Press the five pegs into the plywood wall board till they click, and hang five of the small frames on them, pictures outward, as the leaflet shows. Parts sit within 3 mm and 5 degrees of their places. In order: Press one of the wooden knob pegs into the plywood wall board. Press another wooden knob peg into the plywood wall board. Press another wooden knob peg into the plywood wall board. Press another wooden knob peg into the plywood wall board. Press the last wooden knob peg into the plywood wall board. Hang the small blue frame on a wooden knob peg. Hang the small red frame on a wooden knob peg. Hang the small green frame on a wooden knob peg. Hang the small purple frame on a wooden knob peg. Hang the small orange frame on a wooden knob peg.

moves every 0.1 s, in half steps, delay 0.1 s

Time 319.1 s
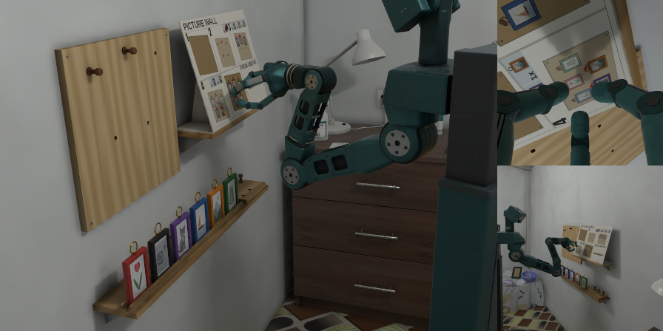C518 R493579645411541519505550414026t500479653i518510652m482510652e538631629

R532590563491494481500
R526592563491494481500
R521596563493492482500
R514598565493492480500
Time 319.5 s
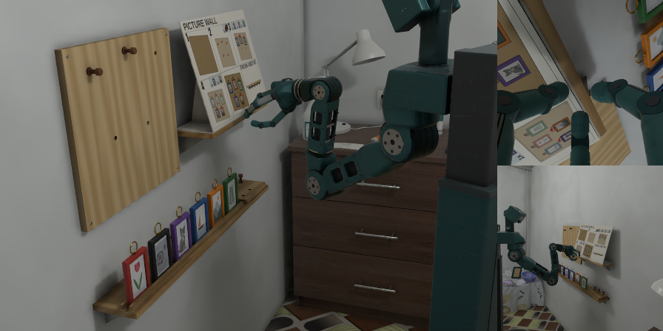C518 R500601660417555511517543411026t500479653i518510652m482510652e554642632

R506596563495492481500
R496596566495492481500
R489594567494494482500
R477592569493494480500
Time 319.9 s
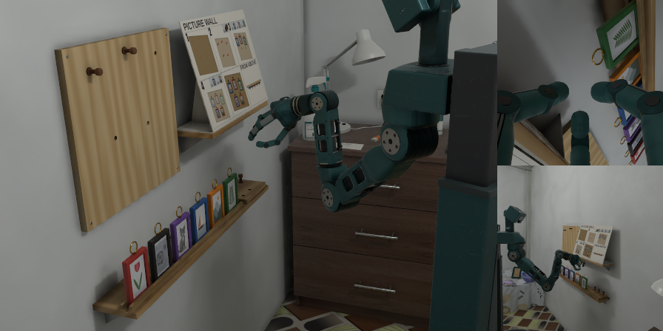C518 R500618671424565504526537411026t500479653i518510652m482510652e561648630

R469588569493494480500
R454582567492492477500
R442578565492492477500
R428572557493492475500
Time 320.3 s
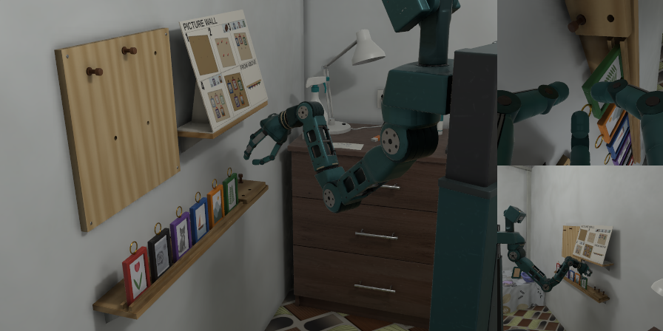C518 R493637685435576496536526411026t500479653i518510652m482510652e558644632

R418568546495494472500
R424560531498494475500
R450554516
R476540505502500494500
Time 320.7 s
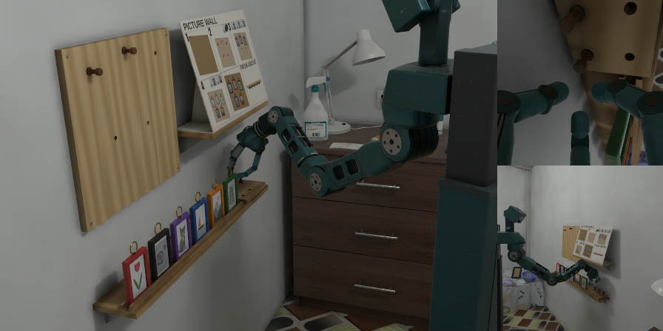C518 R479651693450586489545515412026t500479653i518510652m482510652e549634635

R491518501
hold
hold
hold
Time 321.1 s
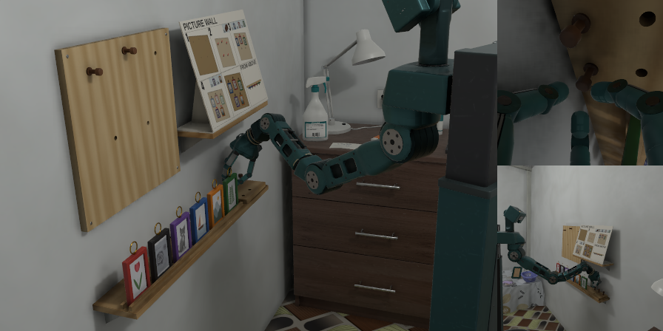C518 R477655693450586490545515412026t500479653i518510652m482510652e548635635

hold
hold
R499498502
hold
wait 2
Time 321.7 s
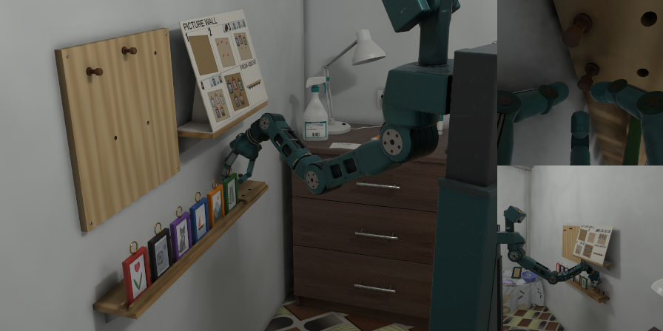C518 R477655694450586490545516412026t500479653i518510652m482510652e548635635

R498508499
R498518499
R496526500
R497528501
R497526501
